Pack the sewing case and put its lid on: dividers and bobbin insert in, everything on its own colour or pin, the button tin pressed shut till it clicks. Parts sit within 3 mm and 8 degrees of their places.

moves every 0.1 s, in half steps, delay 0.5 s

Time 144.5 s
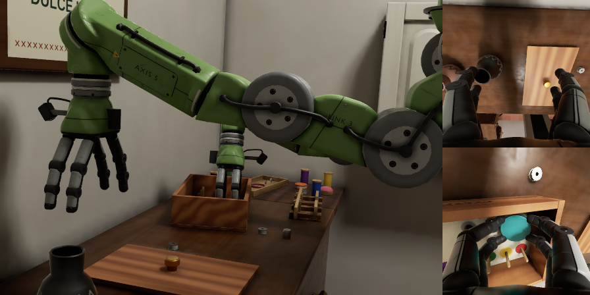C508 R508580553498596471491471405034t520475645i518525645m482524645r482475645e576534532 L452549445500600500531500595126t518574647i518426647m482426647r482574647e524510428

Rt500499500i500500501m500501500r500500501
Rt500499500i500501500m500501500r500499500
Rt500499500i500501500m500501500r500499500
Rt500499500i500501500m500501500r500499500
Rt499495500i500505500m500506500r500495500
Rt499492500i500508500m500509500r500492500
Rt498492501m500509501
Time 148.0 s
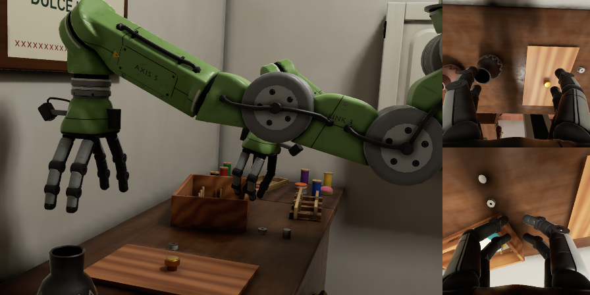C508 R520563524480598506452496413022t518481646i518519645m482520646r482483645e600540509 L452549445500600500531500595126t518574647i518426647m482426647r482574647e523510428

Re502504500
hold
hold
hold
hold
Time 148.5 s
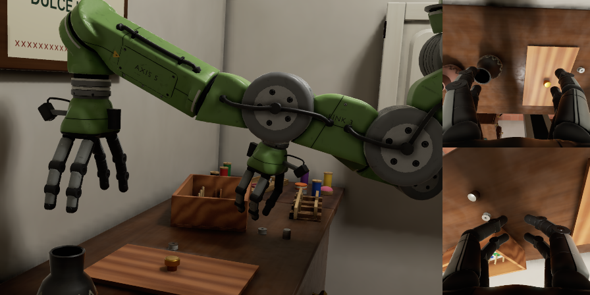C508 R522572517479597515442500418027t518478647i518522647m482521647r482478646e605546507 L452549445500600500531500595126t518574647i518426647m482426647r482574647e523511428

hold
R502500500
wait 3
B498496500
B492485500
B484471500
R511498510 B478461501
B477458501
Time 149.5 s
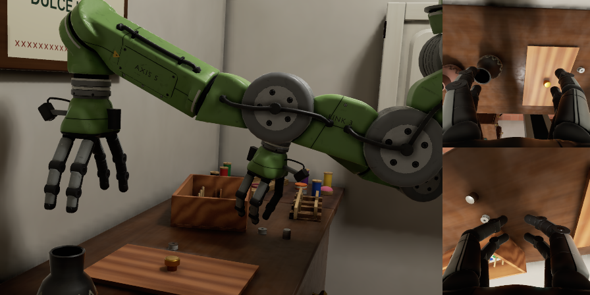C508 R523573517479597515443500418027t518478647i518522647m482521647r482478646e605547507 L452549445500600500531500595126t518574647i518426647m482426647r482574647e523511428

B480463500
B487476500
hold
hold
hold
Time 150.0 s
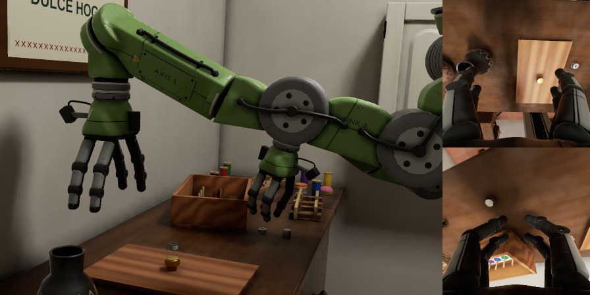C508 R532573526480597515443500418027t518478647i518522647m482521647r482478646e614547515 L461550453501600501531499595126t518574647i518426647m482426647r482574647e532511436

hold
hold
hold
hold
hold
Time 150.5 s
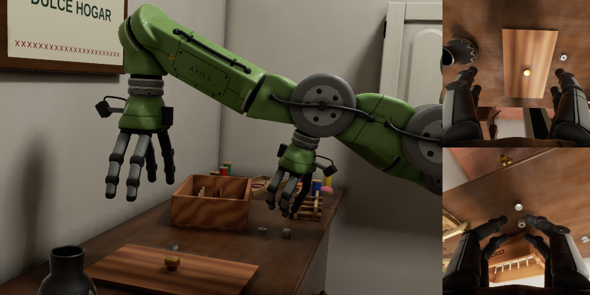C508 R539573533479597514443500418027t518478647i518522647m482521647r482478646e621547523 L469549460500600500531500595126t518574647i518426647m482426647r482574647e540511444

hold
hold
R495502493 L497502493
R499506494502502500500
R502518498
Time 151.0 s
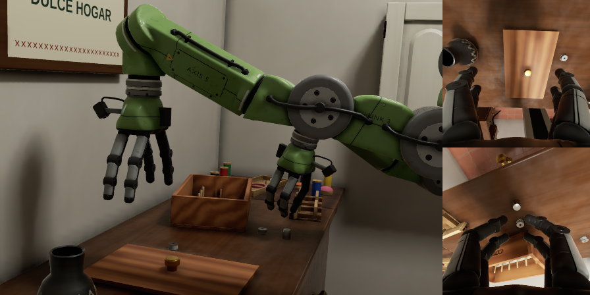C508 R540573534479597514443500418027t518478647i518522647m482521647r482478646e622547523 L470549461500600500531500595126t518574647i518426647m482426647r482574647e540511444

R504530501
R504524503
R502510500
hold
hold
